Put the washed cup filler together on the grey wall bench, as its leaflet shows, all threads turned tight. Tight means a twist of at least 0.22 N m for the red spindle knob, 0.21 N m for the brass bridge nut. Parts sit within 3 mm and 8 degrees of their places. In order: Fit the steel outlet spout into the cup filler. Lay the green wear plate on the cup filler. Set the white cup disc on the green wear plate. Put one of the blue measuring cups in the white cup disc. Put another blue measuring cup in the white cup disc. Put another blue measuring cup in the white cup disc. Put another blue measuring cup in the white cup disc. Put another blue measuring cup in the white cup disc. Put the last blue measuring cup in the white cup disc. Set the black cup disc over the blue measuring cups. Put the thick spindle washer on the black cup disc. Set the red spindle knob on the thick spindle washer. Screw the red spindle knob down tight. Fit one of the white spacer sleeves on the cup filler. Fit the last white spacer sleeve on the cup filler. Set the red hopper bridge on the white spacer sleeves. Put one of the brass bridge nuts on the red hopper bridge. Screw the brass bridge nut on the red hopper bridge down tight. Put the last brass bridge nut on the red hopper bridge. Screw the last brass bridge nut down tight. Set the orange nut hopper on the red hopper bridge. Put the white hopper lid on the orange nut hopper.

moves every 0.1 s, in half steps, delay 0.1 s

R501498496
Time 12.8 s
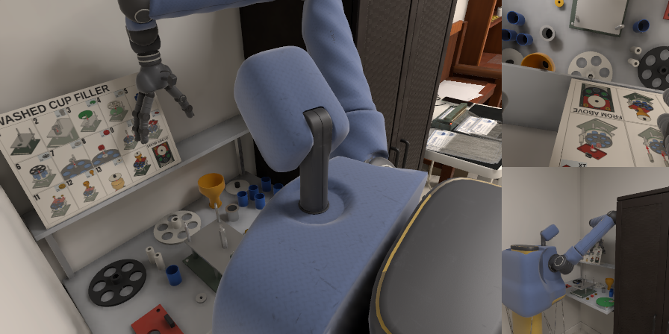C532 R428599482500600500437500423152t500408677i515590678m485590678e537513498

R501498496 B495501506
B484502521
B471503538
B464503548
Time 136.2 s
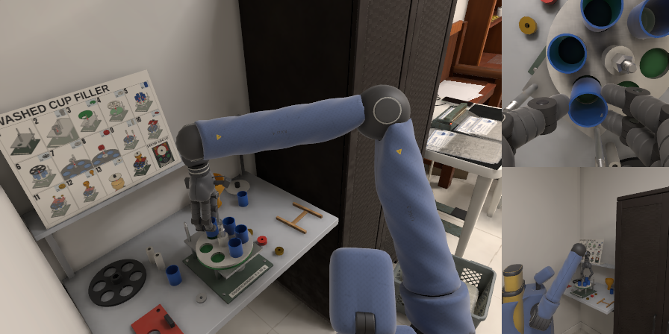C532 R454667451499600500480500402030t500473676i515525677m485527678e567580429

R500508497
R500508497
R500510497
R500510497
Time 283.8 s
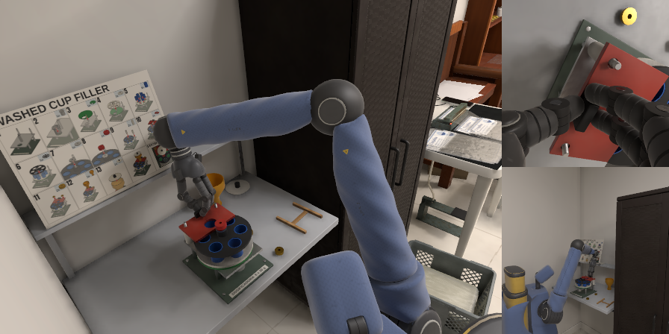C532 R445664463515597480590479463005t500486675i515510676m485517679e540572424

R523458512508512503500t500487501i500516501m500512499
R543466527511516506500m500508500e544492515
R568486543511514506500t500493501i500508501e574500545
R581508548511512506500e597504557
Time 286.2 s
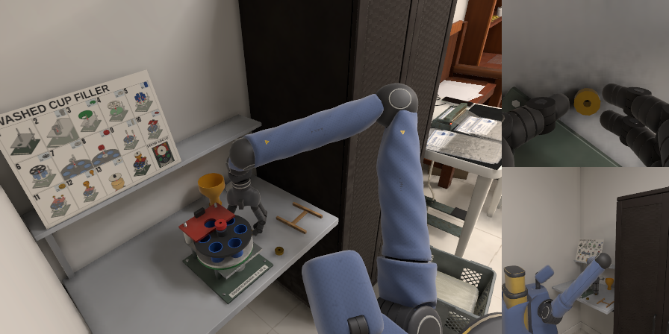C532 R479700474500600499599500485032t500472676i515526678m485527678e589596471

R498506496
R500502497
hold
hold
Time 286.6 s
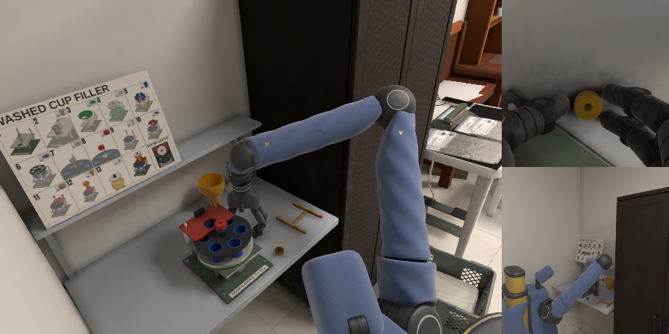C532 R479701474500600500599500485032t500472676i515526678m485527678e589596472

Rt500504500i500496500m500495500
hold
Rt500505500i500496500
Rt500504500i500496500m500495500
Rt500504500i500496500m500495500
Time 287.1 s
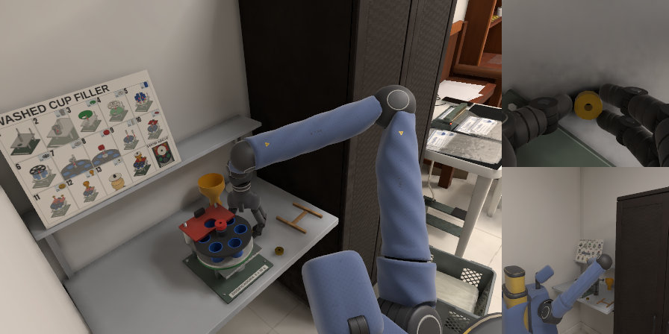C532 R479701474500600500599500485024t500476676i515522678m485522678e589596472

Rt500504500i500496500m500495500
Rt500499500i500496500m500501500
Rt500499500i500495500m500501500
Rt500505498i500498499m500496498
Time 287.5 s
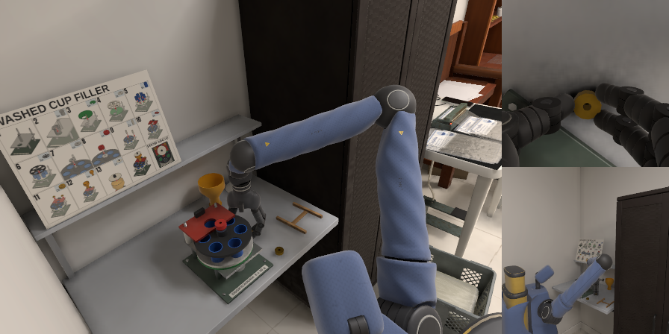C532 R479701474500600500599500485020t500477677i515519678m485520678e589596472

Rt500510497i500495498m500491498
Rt500515495i500493497m500489497
Rt500512496m500491497
Rt500512496i500492497m500490497
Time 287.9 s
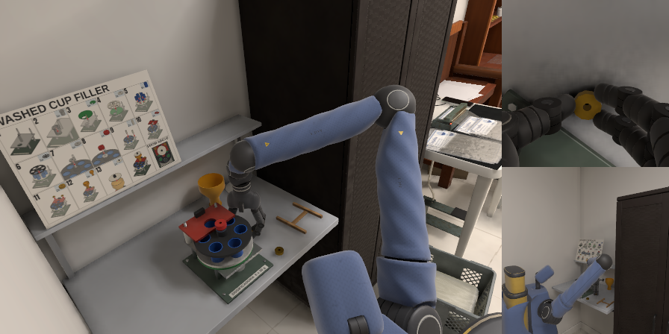C532 R479702474500600500599500485017t500479676i515518678m485519678e589596472

hold
hold
R501482498500504500500
R500462500500510500500
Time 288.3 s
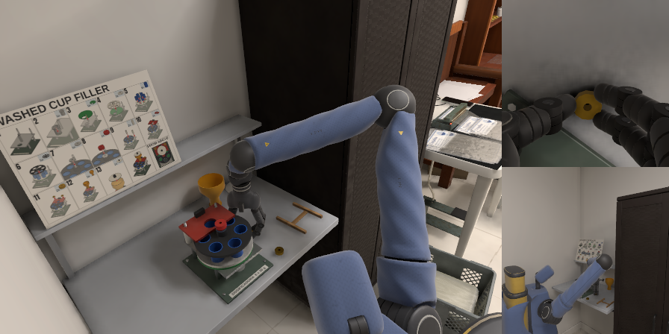C532 R479701474500600500599500485017t500479676i515518678m485519678e589596471

R498442503502516501500
R494428508500522503500
R489416512499522502500e499474472
R480406513499516502500e484466461
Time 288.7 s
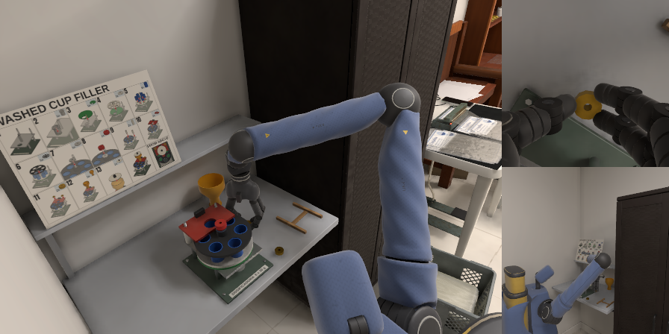C532 R478688476498600499596502471017t500479676i515518678m485519678e590592466

R468398506500504500500e467460451
R458398496500494500500e452444427
R448406486501486498500e440436410
R443420480504478498500e432448420
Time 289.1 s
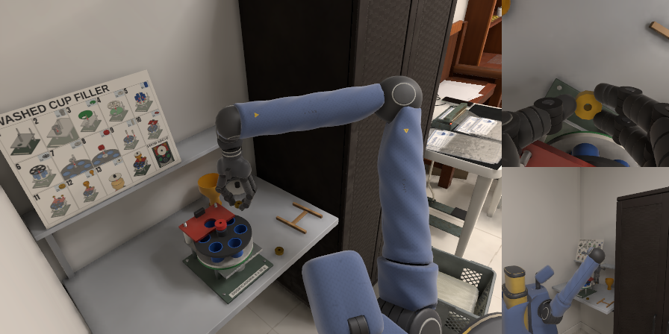C532 R471667477498600498596502471017t500479676i515518678m485519678e580580450

R441440476503472500500e434466438
R443460473501470498500e440476453
R456484475501468498500e454486471
R468504479501468498500
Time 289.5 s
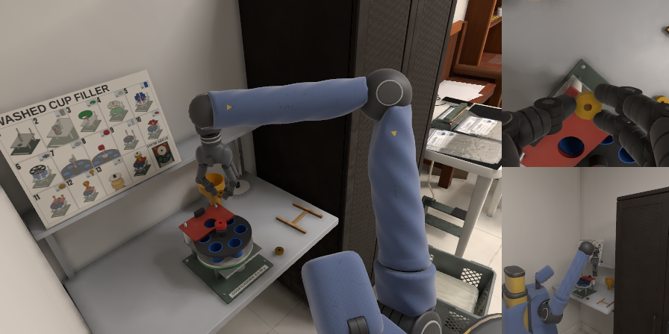C532 R458655472499600499600501492017t500479676i515518678m485519678e567573439

R486516489500478500500
R496520495500490500500
R500512497
hold
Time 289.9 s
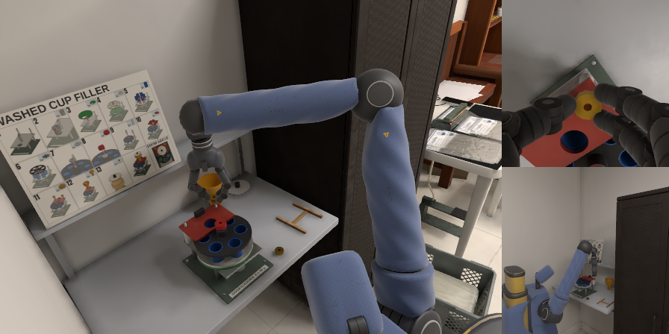C532 R456659470500600499600500506017t500479676i515518678m485519678e566574440

hold
hold
R500498497
R500502497498500499500
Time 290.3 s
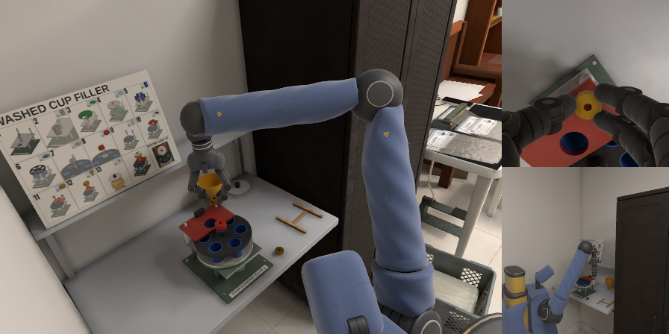C532 R455659470500600499600500505017t500479676i515518678m485519678e566574440

R501506496497500498500
R501508496498500496500
R500508497
R498510496
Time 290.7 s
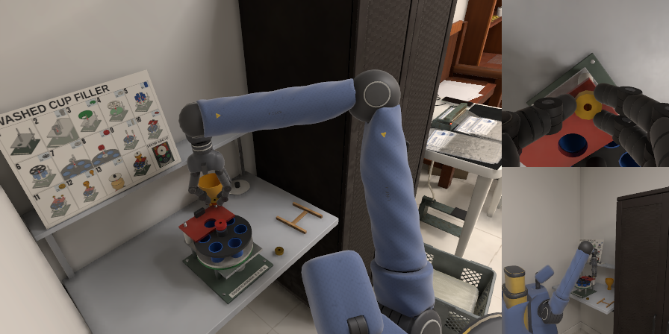C532 R456661470502600498600498505017t500479676i515518678m485519678e564574440

R500510497
R500508497
R500508497
R500496497
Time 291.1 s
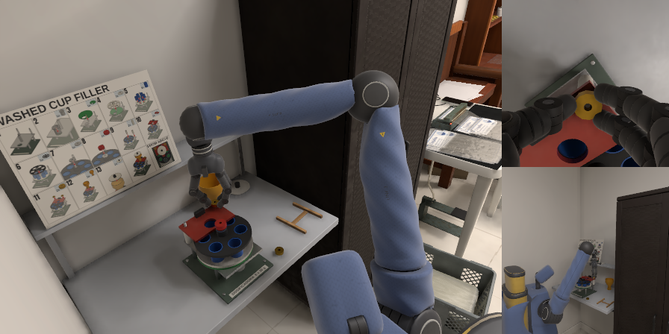C532 R456663470502600498600498505017t500479676i515518677m485519678e564575442

hold
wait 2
Rt500511496m500489496
hold
R499496494500506500500t500514495i500489496m500486495
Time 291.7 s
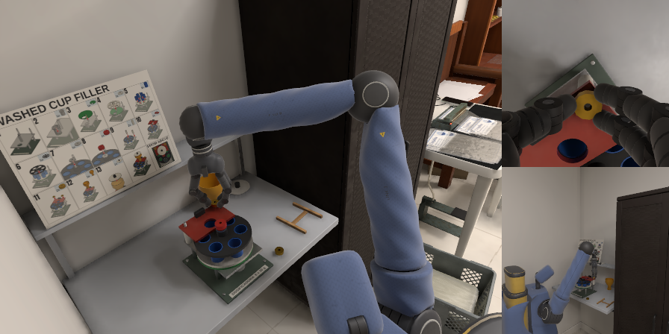C532 R456663470502600498600498505017t500479676i515518678m485519678e564575442

R500496497500528500500t500518493i500486495m500484494
R500498497500552500500m500484493
R500498497500576500500
R500496497500590500500m500484493
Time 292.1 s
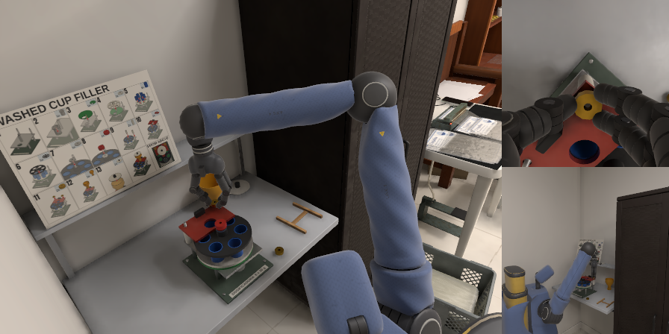C532 R456663470501600497595498469016t500480676i515518678m485518678e565578447

R500496497500596500500e506524539
R501498496500596500500
R501496496501596498500
R501496496500596500500e503520532
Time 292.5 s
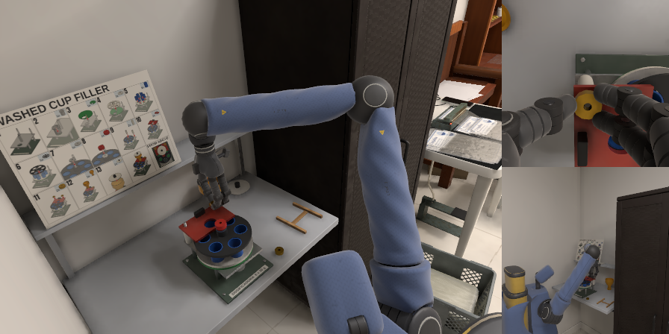C532 R456663470499600497551498414016t500480676i515517678m485518678e566583455

R501498496500594500500
R501496496500592500500e503516522
R499496494500594500500e503510512
R499496494502592501500e504506508
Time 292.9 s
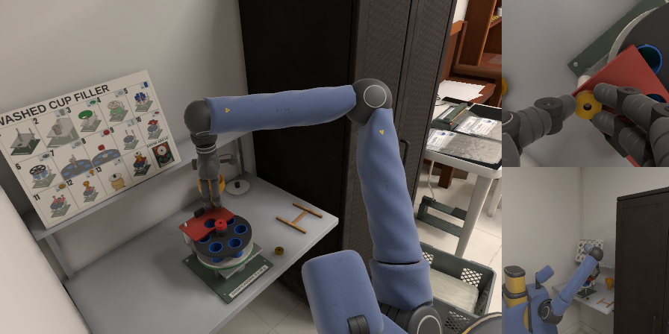C532 R457663470497600499482498402016t500479676i515517678m485518677e568586459

R499496494500592500500e504502505
R499498494500592500500e500500503
R499498494500594500500e500500500
R499496494500594500500e500500500
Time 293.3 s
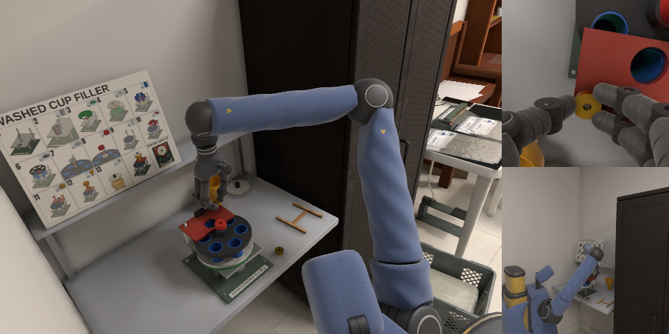C532 R457663470497600501423498437016t500479676i515517677m485518677e568586459

R499496494502594501500e498500499
R498498493502592501500e498498496
R498498493500592500500e495496494
R496496495500594500500e492496494
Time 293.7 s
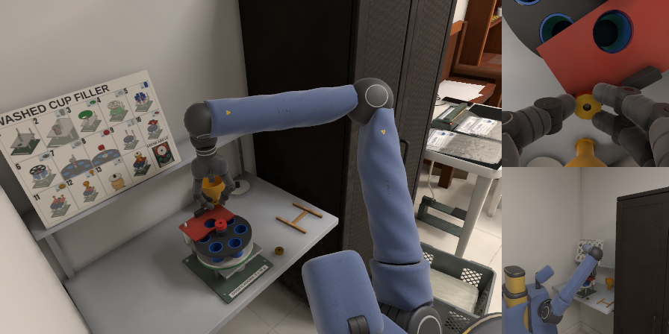C532 R457663469498600502400498502016t500479676i515517677m485518677e568585458

R496496495502596501500e493496492
R496498495502596501500e493496492
R496496495500596500500e492496491
R496496495500590500500e492494491
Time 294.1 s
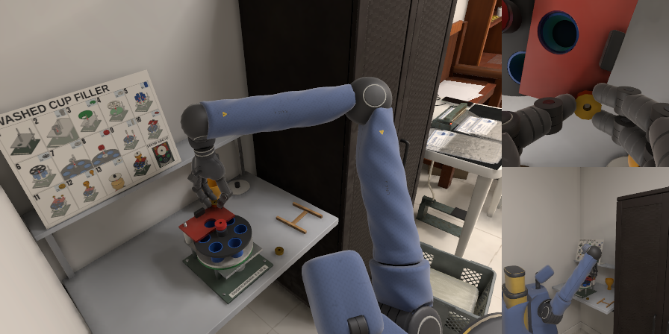C532 R457663469500600503427499568016t500479676i515517677m485518677e566583455

R498498496502566501500e498490483
R498496496502538501500e501486478
R498496496500518500500
hold
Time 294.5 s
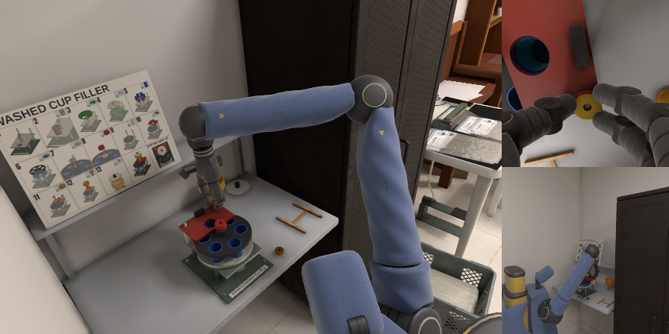C532 R456663469501600502454499589016t500479676i515517677m485518677e565581452

hold
R500498497500500500500
hold
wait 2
R500498497502496501500t500515494i500490496m500488496e502496494
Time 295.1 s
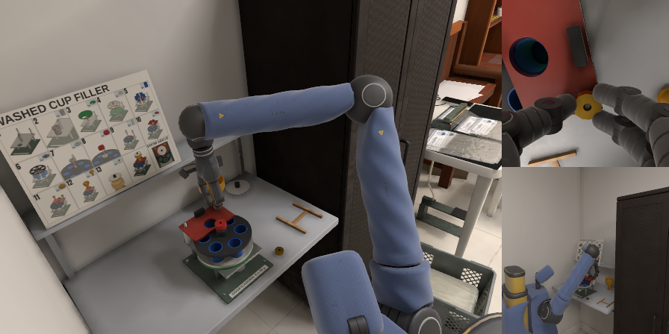C532 R456663469501600502455499589016t500479676i515517677m485518677e565581452

R498496496502488501500t500506498i500496499m500495499e504488481
R501488496500470500500t500499500i500501500m500501500e505478466
R500480497500450500500t500498500i500502500m500502500e503486475
R500482497499428502500t500497499i500502499m500503499e505492486
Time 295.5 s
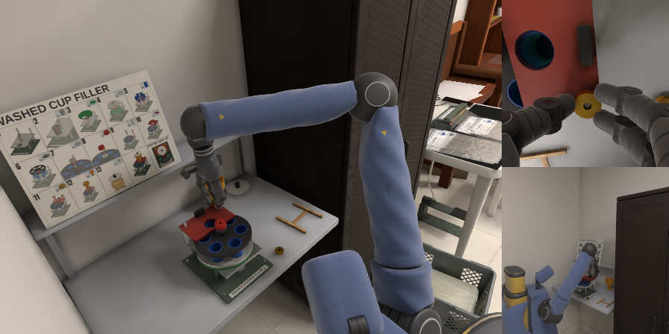C532 R456661469501600502436499577019t500478677i515518678m485520678e566577446

R501492498497410500500t500496500i500504500m500504500e506490485
R503498500498402499500t500495500i500507500m500505500e504486478
R501498498498400499500m500504500
R501498498498400499500m500503500e498484466
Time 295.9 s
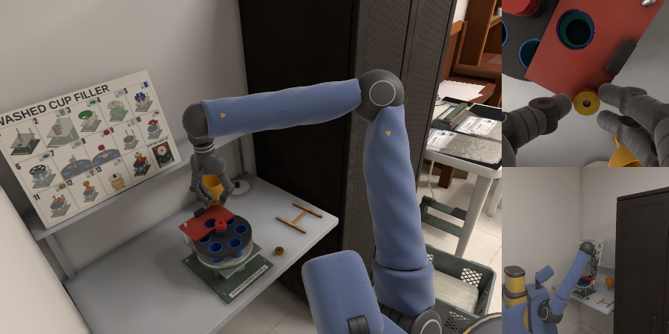C532 R457661469500600501401500516029t500473676i515524678m485525678e567575441

R500498500498398499500
R501496498498398499500i500501500e497480458
R500496500498398499500
R500496500500396500500e499480457
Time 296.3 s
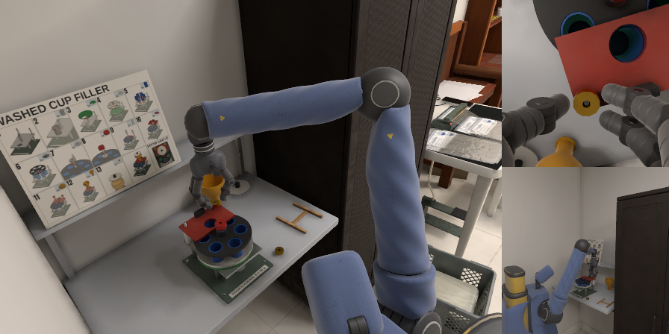C532 R457661469501600499419500441031t500472676i515526678m485526678e567570431

R498498499499394502500
R498498499499392502500e498484456
R500498500500390500500
R500496497502396501500
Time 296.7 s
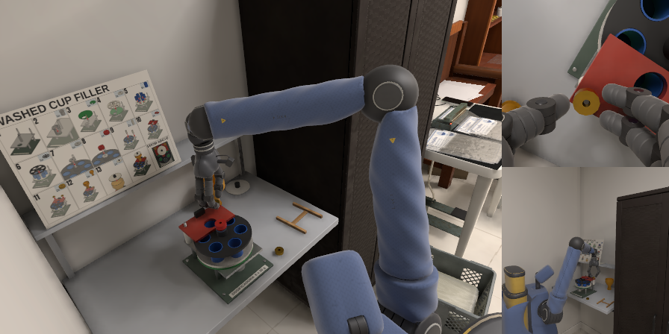C532 R457661470501600500488500401031t500472676i515526678m485526678e565566420

R498496499500400503500
R500498500500404500500e498496486
R498498499500406500500e497500500
R495498496500406500500e499502504
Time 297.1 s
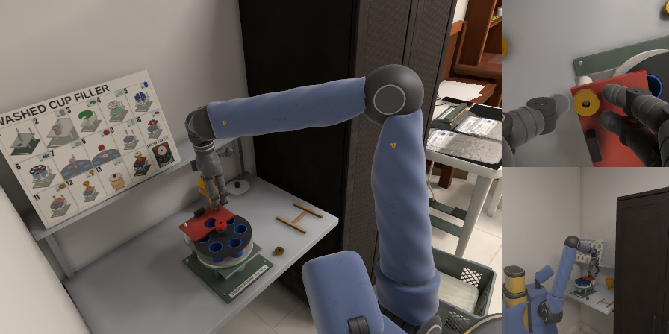C532 R456661470500600500559500419031t500472676i515526678m485526678e565565415

R498498496500406500500e499502504
R498498496500408500500e499502504
R498496496500406500500e499502504
R498496496500404500500e499502504
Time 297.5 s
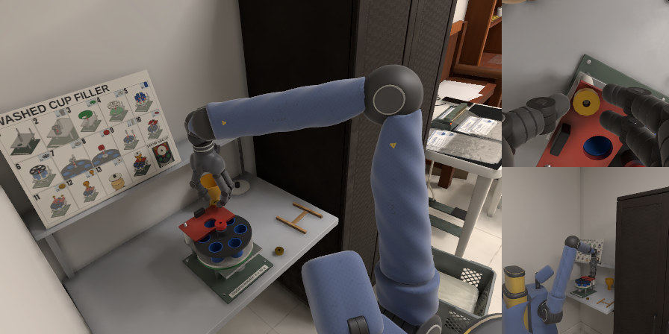C532 R456661470500600500598500478031t500472676i515526678m485526678e565565415

R498498496500406500500e498500503
R500498497500406500500e499500502
R500498497500406500500e499502504
R499498494498404499500e499502504
